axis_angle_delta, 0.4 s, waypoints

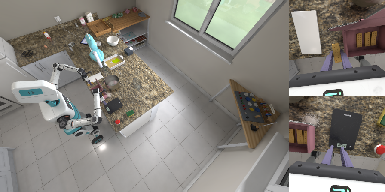R 461 -162 127, 1 -7 -100, 0 -100 7, 30. L 445 232 117, 1 0 -100, 1 -100 0, 29. Base. Camera 483 -923 1378, 30 37 -88, 79 -62 1

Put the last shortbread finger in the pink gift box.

right position: 0.0 0.0 0.0; rotation: 0.95 -0.26 0.14 0.1
left position: 2.4 -9.0 -1.6; rotation: -0.60 0.76 -0.24 0.7; gripper: 2.7
base: 0.0 0.0 0.0
